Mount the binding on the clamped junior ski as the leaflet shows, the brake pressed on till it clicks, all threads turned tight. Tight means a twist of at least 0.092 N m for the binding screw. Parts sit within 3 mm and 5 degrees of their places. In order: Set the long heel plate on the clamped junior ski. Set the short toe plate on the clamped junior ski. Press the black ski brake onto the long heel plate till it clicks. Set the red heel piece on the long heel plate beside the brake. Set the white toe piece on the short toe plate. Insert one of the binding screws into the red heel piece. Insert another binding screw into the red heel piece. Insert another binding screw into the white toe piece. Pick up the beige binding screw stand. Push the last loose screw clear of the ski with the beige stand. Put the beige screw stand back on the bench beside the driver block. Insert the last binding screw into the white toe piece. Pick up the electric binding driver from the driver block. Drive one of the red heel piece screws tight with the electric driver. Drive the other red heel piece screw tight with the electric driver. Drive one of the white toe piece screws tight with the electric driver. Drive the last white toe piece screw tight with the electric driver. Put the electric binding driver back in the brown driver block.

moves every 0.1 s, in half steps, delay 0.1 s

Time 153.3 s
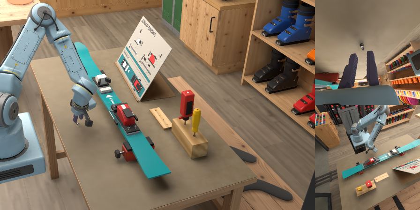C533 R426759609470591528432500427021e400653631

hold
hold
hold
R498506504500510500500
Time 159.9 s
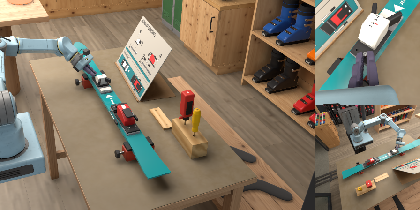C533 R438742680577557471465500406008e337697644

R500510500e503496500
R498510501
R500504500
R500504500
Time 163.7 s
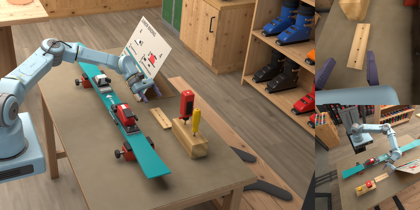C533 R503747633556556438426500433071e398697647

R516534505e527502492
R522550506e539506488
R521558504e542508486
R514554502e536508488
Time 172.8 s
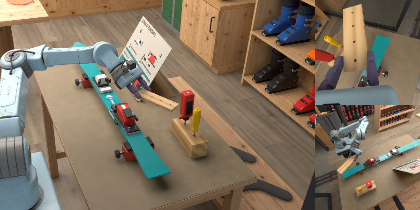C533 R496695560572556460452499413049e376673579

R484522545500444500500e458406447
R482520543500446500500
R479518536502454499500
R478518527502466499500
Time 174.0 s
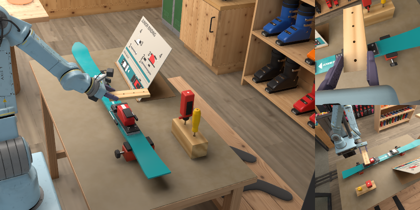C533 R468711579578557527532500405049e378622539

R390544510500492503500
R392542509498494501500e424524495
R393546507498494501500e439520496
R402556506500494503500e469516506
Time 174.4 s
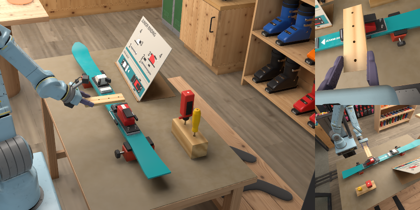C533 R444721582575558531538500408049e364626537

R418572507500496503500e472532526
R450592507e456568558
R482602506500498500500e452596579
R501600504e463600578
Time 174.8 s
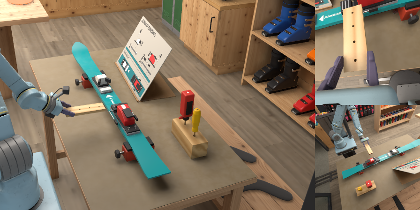C533 R430738583574559533541500409049e355640548

R504584502e474588562
R503560500e480566540
R501538502e482546523
R501518502e490524510
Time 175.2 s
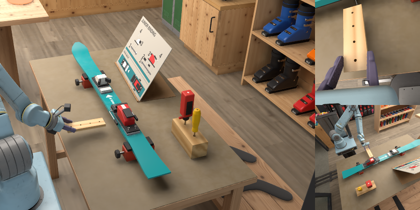C533 R430755583574559533541500409049e350655558

hold
hold
hold
hold
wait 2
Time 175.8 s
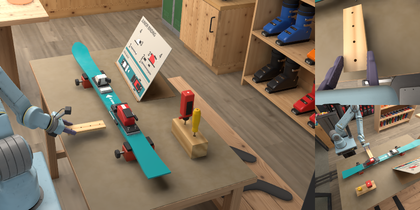C533 R430755583573559534541500409049e350656558

hold
R502512503
R505526504
R514532505498500501500
R520528507
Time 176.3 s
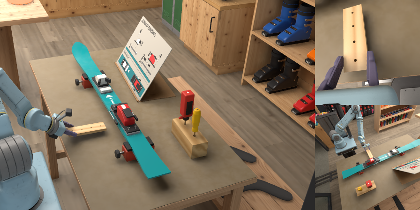C533 R432760584573559533541500409049e352660562

R532518516
R542508519
R544504519
R538502517
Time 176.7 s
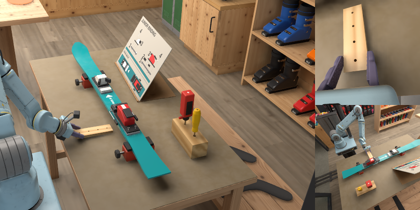C533 R440762588573560533541500409049e360662568

R531500514
R531500514
R531500514
R530500513
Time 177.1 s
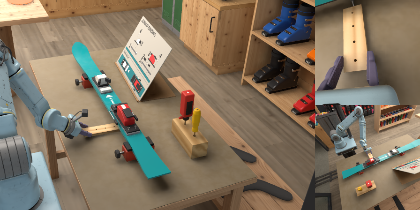C533 R447763591573560533541500409049e366662571

R530500513
R528500511
R528500511
R528500514
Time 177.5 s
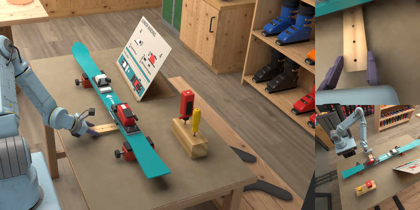C533 R453763594573560533541500409049e372663573

R530500513
R530500513
R530500513
R527500512
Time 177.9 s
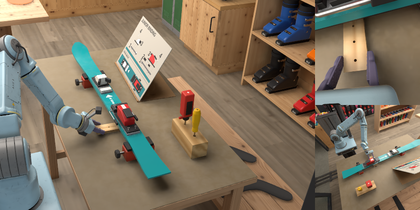C533 R460763597573560533541500409049e378663575

R528500514
R530500513
R526500511
R518500507
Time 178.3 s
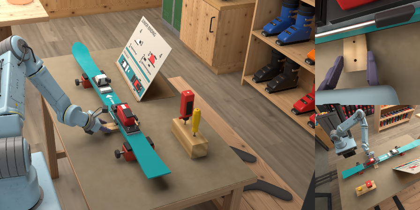C533 R465763599573560533541500409049e383664576

R489500496
R460500483
R440500473
R438500471
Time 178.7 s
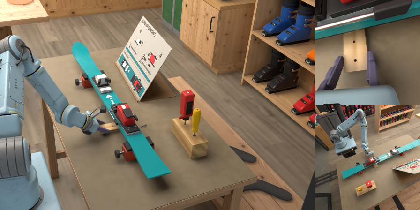C533 R458763596573560533542500409049e378663575

R440500473
R438500474
R438500474
R440498473
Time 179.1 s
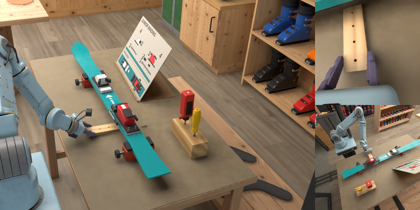C533 R445763590573560533542500409049e366662570

R438496471
R440494473
R448478477
R462460483
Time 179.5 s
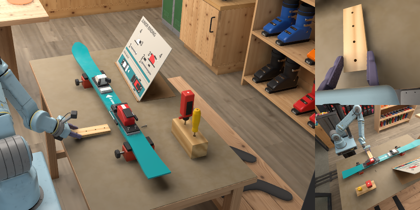C533 R432759584573560533542500409049e354659563

R480438490
R495420496e500424443
R502412499e527408440
R503410500e542404436
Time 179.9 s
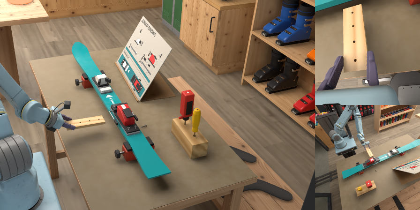C533 R430744583573560533541500409049e354643551

R509412498e551408434
R524420492e550424440
R558440481502502499500e548450467
R590460470500504497500
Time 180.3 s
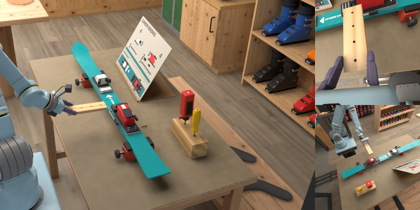C533 R439726580573559533541500409049e364627539

R609474466500504497500
R616478461500504497500
R616478461502504496500
R614478462502504496500
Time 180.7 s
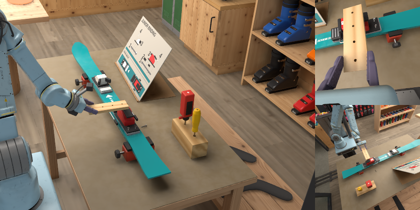C533 R460722573576558531538500408049e384622541

R613478461502504499500
R613478461502504499500
R593482468500504497500e581488482
R574486475500504497500e577486472
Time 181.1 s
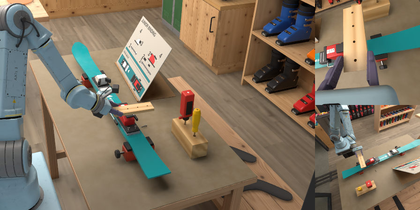C533 R485717565577557528535500406049e404619538

R562486479e572486466
R552488483502502499500e559490468
R534492489e539494476
hold
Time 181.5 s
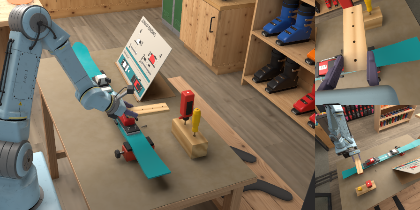C533 R494716562578556528533500406049e416616532

R502498499
hold
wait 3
R500502500
hold
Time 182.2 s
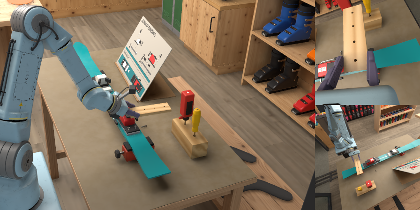C533 R495715562578556528534500406049e417616532

R500502500
hold
hold
B500501500
B500505500
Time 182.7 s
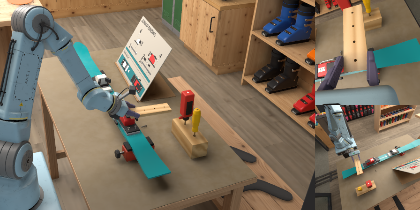C533 R495716562578556528534500406049e417616532

B500513500
R498500501 B500524500
B500534500
B500543500
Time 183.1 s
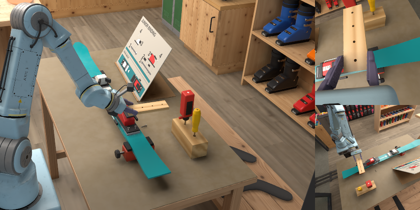C533 R490716572578556528534500406049e413616540

B500550500
B500557500
B500562500
B500564500
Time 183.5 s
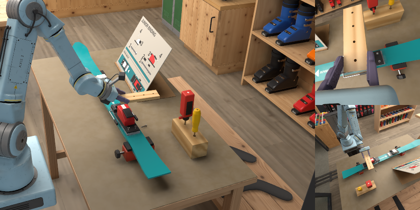C533 R481716592578556528534500406049e403616562

B500565500
B500566500
B500563500
B500559500
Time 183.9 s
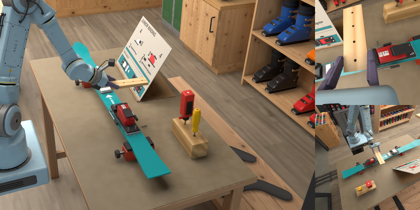C533 R469716617578556528534500406049e391616588

B500555500
B500548500
B500540499
B500531500
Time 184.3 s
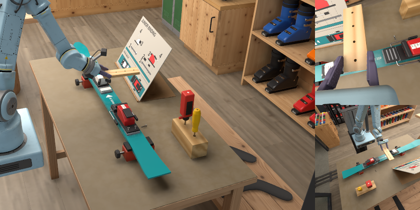C533 R460716637578556528533500406049e382616607

B500522500
B500512500
hold
hold
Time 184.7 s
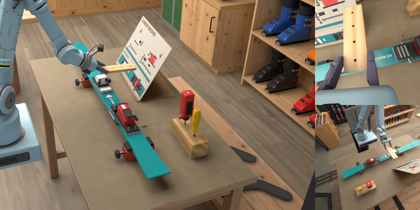C533 R458716642578556528533500406049e380616613

hold
hold
hold
hold
R510504497501508494500
